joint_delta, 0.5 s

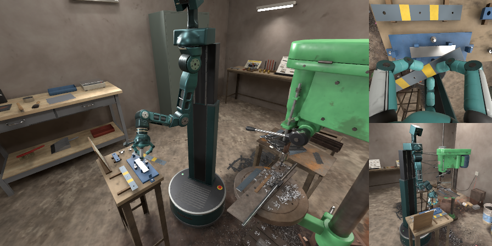R joints 31 7 111 31 -94 121, 424 -156 876, 3 -13 -99, -83 -56 5, 31, tips 0 -25 137, 18 10 135, -23 13 137. Torso joints 717. Base. Camera 981 446 1503, -77 -43 -47, -47 88 -4

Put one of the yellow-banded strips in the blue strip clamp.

R580513402469633638485t500504497i500500500m505495496 B500500500
